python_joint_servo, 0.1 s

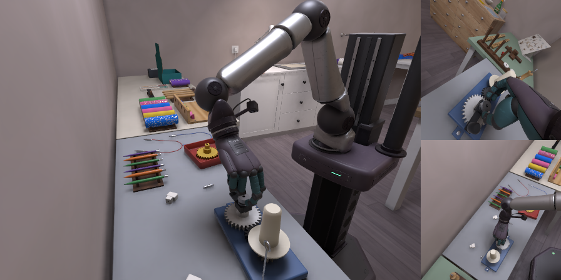R joints 15 31 12 85 34 68 -104, 546 58 92, 1 0 -100, 7 100 0, 33, tips 15 23 124, 24 71 125, 6 71 125, -10 40 66, -21 39 59. Torso joints 531. Camera 859 360 435, -53 -73 -43, -81 59 -1
arm.servo_j([0.267, 0.534, 0.214, 1.486, 0.587, 1.195, -1.821])
arm.gripper.move(0.033)
arm.move_thumb(0.015, 0.023, 0.124)
arm.move_index(0.024, 0.071, 0.125)
arm.move_middle(0.006, 0.071, 0.125)
arm.move_ring(-0.010, 0.040, 0.066)
arm.move_little(-0.021, 0.039, 0.059)
torso.move(0.531)

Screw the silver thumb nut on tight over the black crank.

arm.servo_j([0.236, 0.705, 0.291, 1.226, 0.374, 1.559, -2.131])
arm.move_ring(-0.010, 0.040, 0.065)
